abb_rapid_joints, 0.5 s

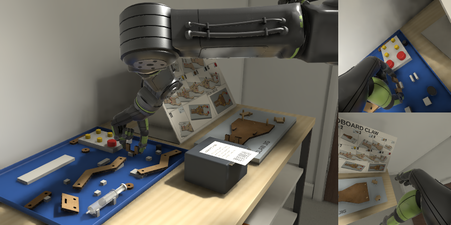R joints 113 8 -79 100 -102 101 -90, 422 62 361, 0 0 -100, 100 0 0, 96, tips 15 -12 123, 21 106 124, 4 106 125, -13 107 122, -28 104 102. L joints 93 80 -122 103 40 -53 90, 443 500 29, 0 0 -100, -75 -66 0, 21, tips 15 -21 124, 15 -72 125, 7 -43 69, -10 -40 61, -21 -40 55. Torso joints 417. Base. Camera -465 675 450, 90 -28 -33, -29 -96 0
T_ROB_R: MoveAbsJ [113.1,8.1,-79.0,100.2,-102.2,101.1,-90.3], vmax, fine, tool0;
T_ROB_R: g_MoveTo 96.0;
T_ROB_R: Set_thumb [14.9,-12.0,123.1];
T_ROB_R: Set_index [21.1,105.6,124.2];
T_ROB_R: Set_middle [3.9,106.3,125.3];
T_ROB_R: Set_ring [-12.6,106.7,121.6];
T_ROB_R: Set_little [-28.2,104.3,102.2];
T_ROB_L: MoveAbsJ [93.2,80.0,-122.4,103.1,40.2,-53.3,90.3], vmax, fine, tool0;
T_ROB_L: g_MoveTo 21.2;
T_ROB_L: Set_thumb [15.1,-21.5,124.2];
T_ROB_L: Set_index [15.0,-71.8,125.0];
T_ROB_L: Set_middle [6.7,-43.5,69.3];
T_ROB_L: Set_ring [-9.7,-40.4,61.3];
T_ROB_L: Set_little [-20.8,-40.3,55.2];
Set_torso [416.6];
Set_base [0.0,0.0,0.0];

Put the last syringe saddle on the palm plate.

T_ROB_L: MoveAbsJ [95.2,81.6,-120.6,104.6,42.5,-55.8,86.9], vmax, fine, tool0;
T_ROB_L: g_MoveTo 6.5;
T_ROB_L: Set_thumb [15.9,-31.3,122.3];
T_ROB_L: Set_index [16.5,-63.0,123.3];
T_ROB_L: Set_middle [6.7,-43.5,64.5];
T_ROB_L: Set_ring [-9.7,-41.3,57.0];
T_ROB_L: Set_little [-21.1,-41.1,52.1];
